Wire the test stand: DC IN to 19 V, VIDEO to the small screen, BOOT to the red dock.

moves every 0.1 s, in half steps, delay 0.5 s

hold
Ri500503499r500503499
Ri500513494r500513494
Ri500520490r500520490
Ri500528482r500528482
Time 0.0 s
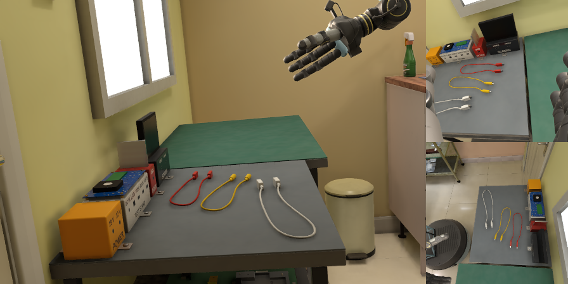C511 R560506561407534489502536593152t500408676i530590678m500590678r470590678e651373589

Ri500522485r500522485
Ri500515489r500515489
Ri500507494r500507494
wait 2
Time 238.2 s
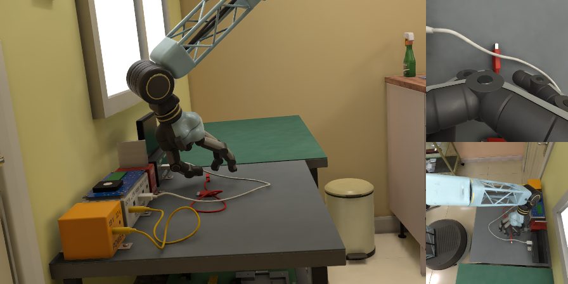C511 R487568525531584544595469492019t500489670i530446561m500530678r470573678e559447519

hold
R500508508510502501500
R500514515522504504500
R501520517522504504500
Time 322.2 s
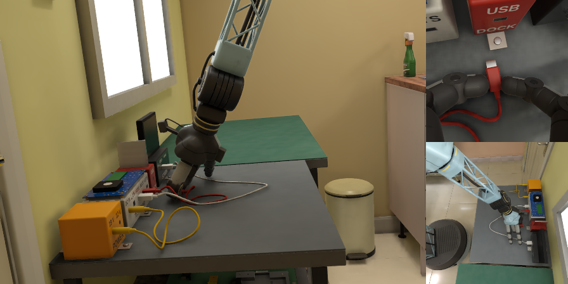C511 R473577511457586526535490593011t500479657i530621661m500513659r470623658e561418495

Rt500507497i500495503m500491496r500492506
Rr500494504
R500502500t500505498i500501499m500495497r500499500
R500500500t500501500i500512491m500503500r500506495
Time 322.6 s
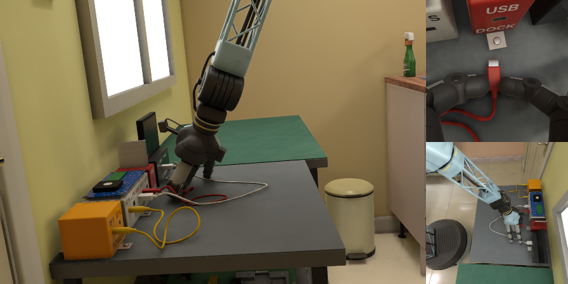C511 R473576511457586526535489593009t500479657i530613667m500512659r470616664e561418495

Rt500499500i500514490m500507501r500509493
R500500500499500502500t500498500i500513490m500508501r500506495
R504498501502498507500m500507501r500505495e500498500
R506498500505496512500m500503500
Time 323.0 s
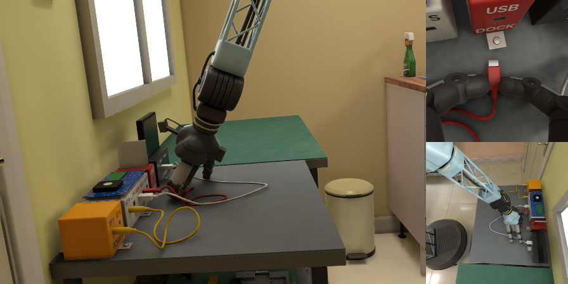C511 R473576511457586527535489593009t500480658i530608670m500512659r470615665e561418495

R506498500506494514500
R502498499506494514500i500501499m500499500e500502521
R504500499508494515500r500501500
R506502495508494517500
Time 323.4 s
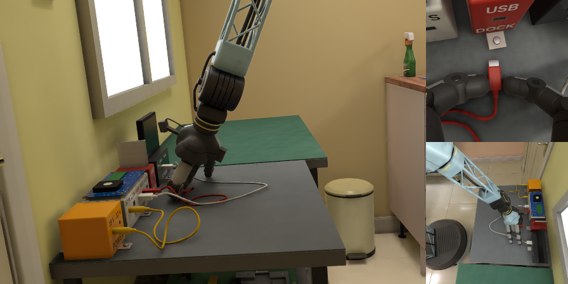C511 R473576511457586527535489593014t500479657i530621660m500517660r470622660e561418495

R504502499508494517500
R504502501506494516500
R504502499506494514500
R505502497505496512500i500502498
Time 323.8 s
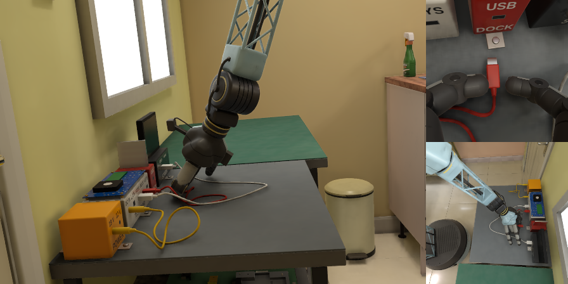C511 R474576511447580529533488594019t500478657i530624658m500520660r470624657e561418498

R502502499504498507500t500500501
hold
R502502501
Rt500500501
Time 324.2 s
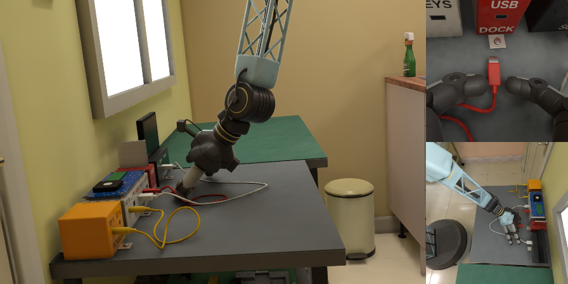C511 R475576511437571530530487594018t500478657i530623658m500519660r470625657e561420503

R500502500498500499500
R499504502496498493500
R499502504493496488500
R501502504492496483500
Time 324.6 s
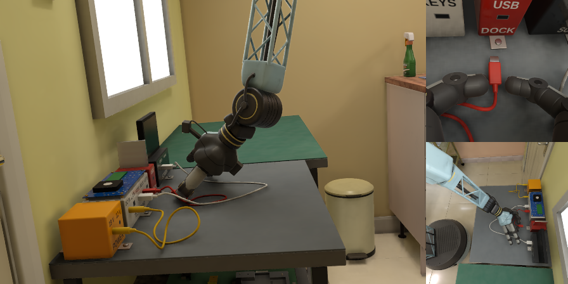C511 R475576510433568531529486595018t500478658i530623659m500519660r470625657e560422504

R500502506492496483500
R500504506492496483500
R501504504492496485500
hold
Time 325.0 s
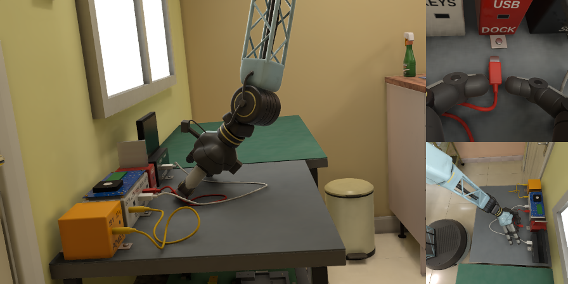C511 R475576510435570529528487595017t500479658i530623659m500519660r470625657e561421504

hold
R501502502501500498500i500502498
Rt500504500m500496500
Rt500505500m500495500
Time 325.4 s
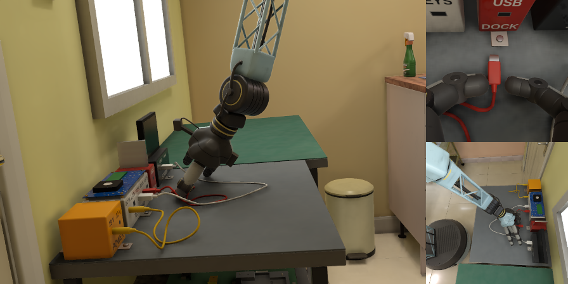C511 R475576511443579522524490597018t500478658i530623659m500519660r470625657e562418505

Rm500495500
Rt500504500m500495500
Rt500499500m500499500
Rt500502498i500501499m500495497r500498501
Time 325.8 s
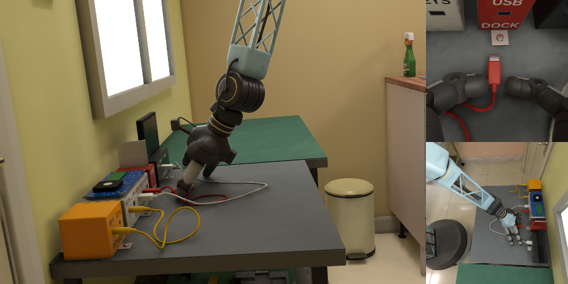C511 R475576511444581521523491597018t500478658i530623659m500519660r470625657e562417505

Ri500499500r500497503
Rt500504498m500495497r500497503
Ri500500499m500496499
Ri500502498r500498501
hold
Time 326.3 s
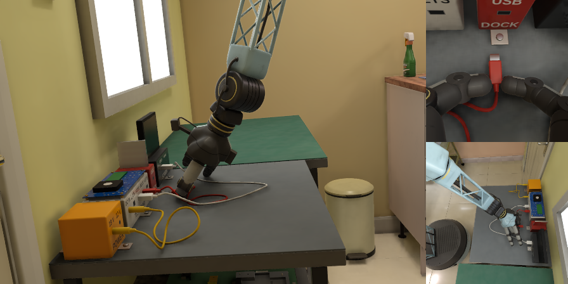C511 R475576511445581521523491597010t500481658i530622659m500515661r470625657e562417504

R498494499r500498502
R496482501r500495504
R488470505498500501500m500495498
R483464509496502501500t500504498i500503497m500494497r500498502
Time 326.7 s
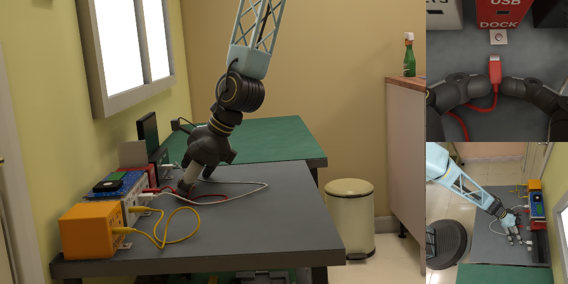C511 R475576512445581521523490597009t500481658i530616664m500514659r470622659e562417504

R482468511496502501500i500501499m500493497r500501499
R483472508496500501500t500505498i500500499m500492496r500502499e507482512
R490480505i500500499r500499500e504488507
Rt500506497i500500499m500491495r500498501e502494501
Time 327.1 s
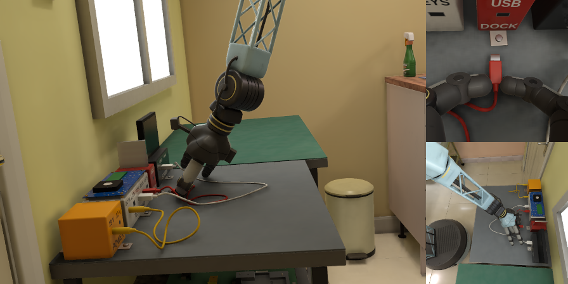C511 R475575512445581521523490597009t500482658i530615665m500514660r470621661e562415504

Rt500507497i500501499m500490495r500497502
R500500500t500507496i500501499m500489494r500492505
hold
Ri500502498r500493504
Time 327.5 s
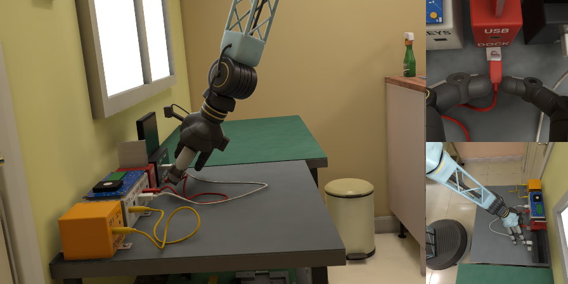C511 R471568513444581519524494597008t500482658i530612667m500514660r470614666e564411505

Ri500505497r500510493
Rr500513491
Ri500505497r500513491
Ri500505496r500512490
